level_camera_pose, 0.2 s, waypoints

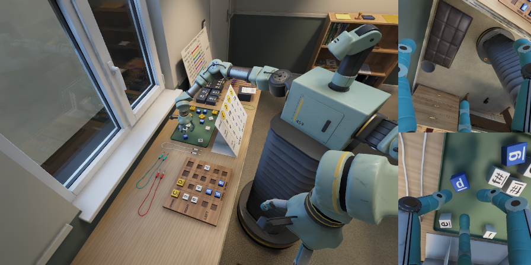R -140 939 909, 0 100 0, 56 0 83, 43, tips 0 -30 147, 26 14 147, -26 15 147. L 182 468 117, 0 100 0, -59 0 81, 142, tips 0 82 147, 71 -41 147, -71 -41 147. Base. Camera 1820, -4 73 68, 100 6 0
R465735477500600500556500583043t500500500i500500500m500500500 L546617279500600500441500581142t500500500i500500500m500500500 B500500500

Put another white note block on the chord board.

R461736491500600500561500580043
